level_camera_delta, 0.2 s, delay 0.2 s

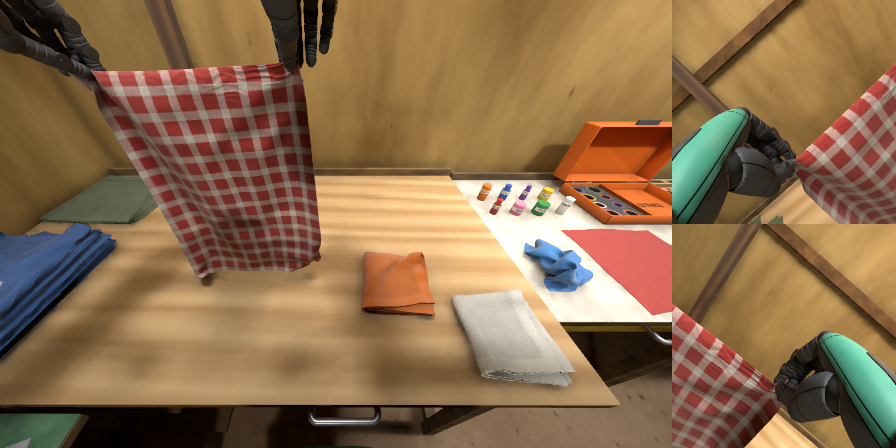R -55 31 324, -12 88 47, -21 -48 85, 0, tips 15 48 120, 19 58 125, 3 55 124, -12 52 122, -27 54 109. L -304 38 322, 11 88 45, -22 47 -86, 0, tips 16 -46 122, 21 -58 127, 3 -52 124, -13 -47 121, -27 -50 109. Base. Head 0 32. Camera 1261, 0 66 75, 100 0 0

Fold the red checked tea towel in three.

R500498535500500500500t505521488i501481492m501493497r500501500 L500498535501499499500t504474486i499525489m502507497r500500500l500500500 B500500500 E500500
